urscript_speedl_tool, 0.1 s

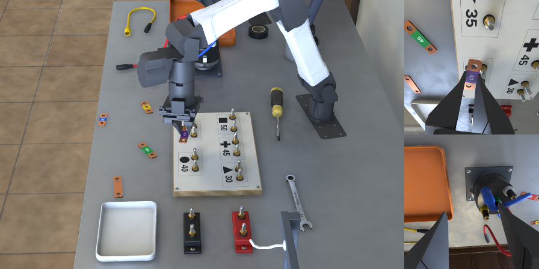R 36 876 1715, -6 100 -6, 22 -5 -97, 75. L -35 955 1253, -1 98 -20, 99 -2 -15, 17. Camera 1033, 0 61 79, 100 0 0

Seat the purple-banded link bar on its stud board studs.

speedl(in_tool([0.000, 0.000, 0.000, 0.00, 0.00, 0.00]), a=5) # right
rq_move(0) # right
speedl(in_tool([-0.109, 0.057, 0.018, -0.08, -0.06, -0.48]), a=5) # left
rq_move(232) # left
